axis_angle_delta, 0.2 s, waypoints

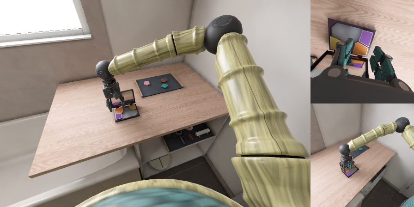R 684 137 79, 0 0 -100, -15 99 0, 58. Camera 132 -12 601, 71 -10 -69, -14 -99 0

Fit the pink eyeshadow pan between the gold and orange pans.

position: 0.8 -0.6 10.6; rotation: 0.20 0.97 -0.12 0.4; gripper: 5.7
